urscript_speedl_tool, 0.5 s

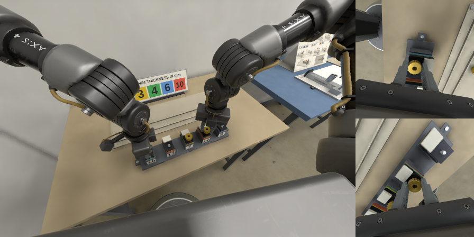R 123 414 283, 0 100 0, 97 0 -25, 29. L -114 414 186, 0 100 0, -31 0 95, 29. Base. Head -10 50. Camera 1363, 0 77 64, 100 0 0

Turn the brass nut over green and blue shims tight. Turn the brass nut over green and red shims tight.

speedl(in_tool([0.000, 0.000, 0.000, 0.00, 0.00, 2.07]), a=5) # right
rq_move(255) # right
speedl(in_tool([-0.001, -0.001, 0.000, 0.00, -0.01, 2.08]), a=5) # left
rq_move(255) # left
set_base([0.000, 0.000, 0.000])
set_head([0.00, 0.00])
